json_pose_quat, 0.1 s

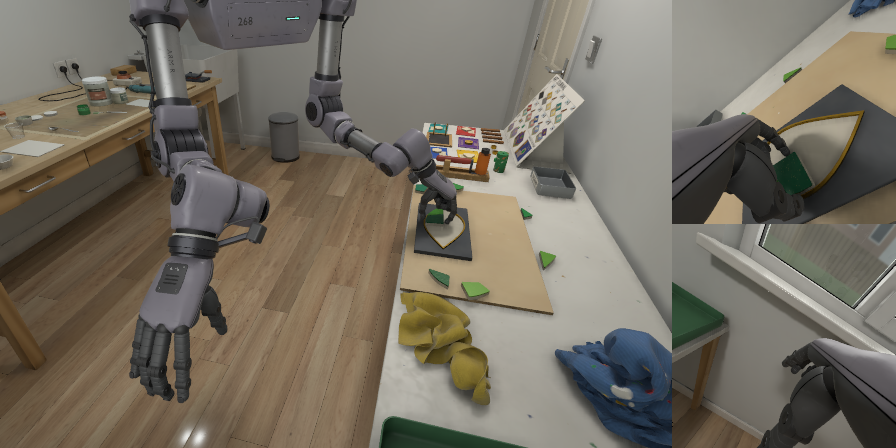R 575 -423 173, 14 -1 -99, 61 -79 10, 96, tips 15 -12 123, 26 105 124, 5 106 125, -16 106 122, -40 102 103. L 397 310 39, -8 -1 -100, -70 -71 6, 34, tips 14 -13 124, 23 -79 126, 5 -44 71, -11 -40 63, -27 -38 57. Base. Camera 960 -496 620, -66 52 -55, 61 79 2
{"right": {"position": [0.575, -0.423, 0.173], "rotation": [0.029, 0.943, 0.326, 0.062], "gripper": 0.096, "thumb": [0.015, -0.012, 0.123], "index": [0.026, 0.105, 0.124], "middle": [0.005, 0.106, 0.125], "ring": [-0.016, 0.106, 0.122], "little": [-0.040, 0.102, 0.103]}, "left": {"position": [0.397, 0.310, 0.039], "rotation": [0.019, 0.924, -0.380, -0.038], "gripper": 0.034, "thumb": [0.014, -0.013, 0.124], "index": [0.023, -0.079, 0.126], "middle": [0.005, -0.044, 0.071], "ring": [-0.011, -0.040, 0.063], "little": [-0.027, -0.038, 0.057]}, "base": [0.000, 0.000, 0.000]}

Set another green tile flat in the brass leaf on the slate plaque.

{"left": {"gripper": 0.033, "thumb": [0.015, -0.013, 0.124], "index": [0.023, -0.080, 0.126], "middle": [0.005, -0.044, 0.074], "ring": [-0.011, -0.040, 0.066], "little": [-0.027, -0.038, 0.058]}}
